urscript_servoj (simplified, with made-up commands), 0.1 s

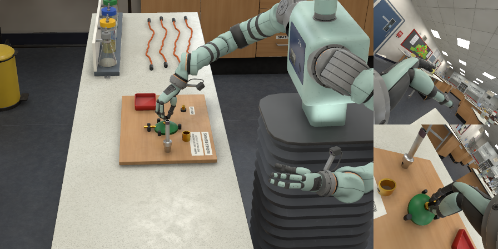R joints 31 51 -44 108 57 -66 47, 465 -191 66, 0 0 -100, 90 44 1, 3, tips 12 32 103, 21 50 106, 5 45 104. L joints -54 28 30 129 37 25 77, 234 485 292, 92 -37 11, -32 -90 -30, 81, tips 13 10 103, 18 -89 104, 3 -89 105. Torso joints 324. Base. Camera 556 1698 1145, -7 -86 -51, -100 8 1
right: servoj([0.5371, 0.8926, -0.7603, 1.8848, 0.9935, -1.1519, 0.8119])
right: rq_move(246)
right: set_thumb([0.012, 0.032, 0.103])
right: set_index([0.021, 0.050, 0.106])
right: set_middle([0.005, 0.045, 0.104])
left: servoj([-0.9507, 0.4957, 0.5199, 2.2578, 0.6517, 0.4435, 1.3499])
left: rq_move(0)
left: set_thumb([0.013, 0.010, 0.103])
left: set_index([0.018, -0.089, 0.104])
left: set_middle([0.003, -0.089, 0.105])
set_torso([0.324])
set_base([0.000, 0.000, 0.0000])

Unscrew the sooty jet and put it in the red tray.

right: servoj([0.5370, 0.8925, -0.7594, 1.8858, 0.9940, -1.1544, 0.8154])
right: rq_move(255)
right: set_thumb([0.011, 0.036, 0.102])
right: set_index([0.019, 0.040, 0.103])
right: set_middle([0.006, 0.045, 0.105])
